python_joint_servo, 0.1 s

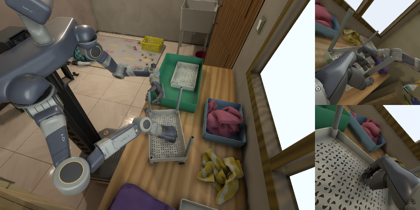R joints 42 80 -104 94 40 -47 58, 574 -127 60, 13 1 -99, 95 27 13, 0, tips 15 42 123, 24 51 125, 7 51 125, -10 41 63, -21 40 57. L joints 55 33 -65 90 105 -69 16, 444 35 170, -44 -88 -16, -90 44 6, 27, tips 15 -26 124, 24 -68 125, 6 -68 125, -10 -41 66, -21 -39 59. Torso joints 574. Base. Camera 547 -509 788, -7 64 -76, 99 12 1
right.servo_j([0.740, 1.392, -1.820, 1.639, 0.700, -0.812, 1.004])
right.gripper.move(0.000)
right.move_thumb(0.015, 0.042, 0.123)
right.move_index(0.024, 0.051, 0.125)
right.move_middle(0.007, 0.051, 0.125)
right.move_ring(-0.010, 0.041, 0.063)
right.move_little(-0.021, 0.040, 0.057)
left.servo_j([0.955, 0.577, -1.132, 1.574, 1.828, -1.196, 0.274])
left.gripper.move(0.027)
left.move_thumb(0.015, -0.026, 0.124)
left.move_index(0.024, -0.068, 0.125)
left.move_middle(0.006, -0.068, 0.125)
left.move_ring(-0.010, -0.041, 0.066)
left.move_little(-0.021, -0.039, 0.059)
torso.move(0.574)
base.move(0.000, 0.000, 0.000)

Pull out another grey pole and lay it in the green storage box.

right.servo_j([0.737, 1.380, -1.829, 1.629, 0.690, -0.807, 1.006])
right.move_thumb(0.015, 0.042, 0.124)
right.move_index(0.024, 0.049, 0.125)
right.move_middle(0.006, 0.049, 0.125)
left.servo_j([0.952, 0.580, -1.131, 1.572, 1.829, -1.195, 0.276])
